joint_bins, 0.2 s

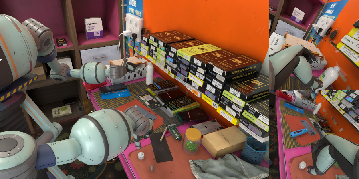R joints 80 5 -99 70 102 -44 -33, 529 147 100, 1 0 -100, 0 100 0, 42, tips 15 18 124, 24 75 125, 6 75 125, -10 40 66. L joints -25 31 26 113 -31 -79 152, 325 685 124, 66 63 -41, 69 -72 0, 64, tips 15 -7 124, 24 -86 125, 6 -86 126, -10 -40 66. Torso joints 417. Camera 687 -360 671, -29 79 -53, 94 34 0

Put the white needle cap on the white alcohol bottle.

122 125 127 122 126 131 125 112 128 128 128 128 128 128 128 128 128 128 128 128 138 132 126 117 129 130 126 169 128 128 128 128 128 128 128 128 128 128 128 128 128
